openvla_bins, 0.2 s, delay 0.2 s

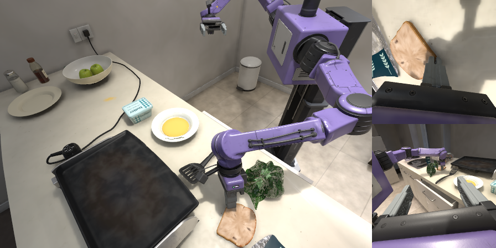R 141 -455 938, 8 75 -66, -100 6 -5, 94. L 140 246 595, 12 91 40, -12 -38 91, 3. Camera 622, -7 -70 -71

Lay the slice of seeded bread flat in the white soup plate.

128 128 128 128 128 128 255 124 121 120 114 130 127 15
